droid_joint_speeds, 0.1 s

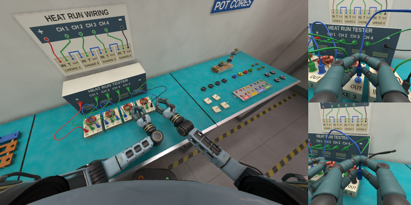R joints 3 27 -39 100 32 6 76, 517 -26 126, 78 62 2, 62 -78 6, 0, tips 19 -3 130, 19 6 132, -19 11 130, -19 -10 130. L joints 9 3 -57 79 98 92 13, 482 116 91, 81 59 4, 58 -81 7, 0, tips 18 4 130, 19 -4 132, -19 -11 131, -19 10 131. Torso joints 736. Base. Head 0 53. Camera 127 -1 628, 60 0 -80, 0 -100 0

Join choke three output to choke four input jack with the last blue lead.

[0.00, -0.02, 0.00, -0.03, 0.01, 0.03, -0.01, 1.00, 0.000, 0.000, 0.000, 0.000, 0.000, 0.000, 0.000, 0.000, 0.000, 0.000, 0.000, 0.000, 0.00, 0.00, 0.01, 0.00, 0.00, -0.01, 0.00, 1.00, 0.000, 0.000, 0.000, 0.000, 0.000, 0.000, 0.000, 0.000, 0.000, 0.000, 0.000, 0.000, 0.000, 0.000, 0.000, 0.00, 0.00, 0.00]
